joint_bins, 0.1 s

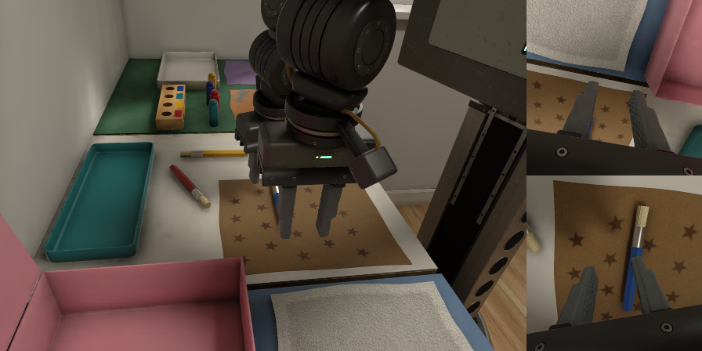R joints 105 -2 -121 94 -65 15 92, 492 -56 75, -2 -13 -99, -100 -3 2, 36. L joints 111 19 -115 94 -71 19 57, 554 166 160, 0 0 -100, 96 -29 0, 34. Torso joints 680. Base. Camera 741 424 441, -37 -73 -57, -91 42 6

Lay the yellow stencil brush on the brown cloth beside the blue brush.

132 139 122 136 134 125 97 84 128 128 128 128 128 128 128 78 127 128 128 128
